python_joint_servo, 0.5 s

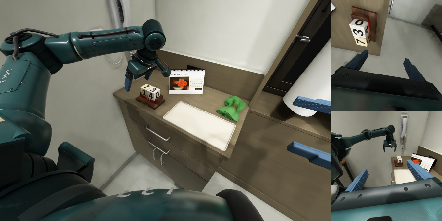R joints 20 30 8 131 -72 75 -39, 357 -120 279, 16 98 -7, 97 -14 18, 110. L joints 105 54 -96 105 77 -113 125, 462 349 191, 8 48 -87, -98 18 1, 100. Torso joints 361. Base. Head 27 43. Camera 104 37 455, 66 33 -68, 45 -89 0
right.servo_j([0.342, 0.532, 0.135, 2.281, -1.255, 1.307, -0.675])
right.gripper.move(0.110)
left.servo_j([1.837, 0.945, -1.668, 1.832, 1.345, -1.968, 2.182])
left.gripper.move(0.100)
torso.move(0.361)
base.move(0.000, 0.000, 0.000)
head.move(0.467, 0.744)

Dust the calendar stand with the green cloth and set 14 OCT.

finish()
